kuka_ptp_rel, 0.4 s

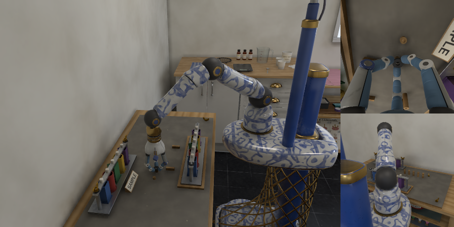R joints -33 50 1 77 -1 53 49, 528 312 918, 0 0 -100, 97 -26 0, 18, tips 0 -16 146, 15 9 147, -15 8 146. Torso joints 589. Base. Camera 271 1263 1681, 17 -88 -45, -98 -17 -4

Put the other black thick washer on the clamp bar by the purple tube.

PTP_REL {A1 1.75, A2 -10.50, A3 -0.01, A4 7.55, A5 0.22, A6 2.96, A7 -1.80}
GRIP(2.7)
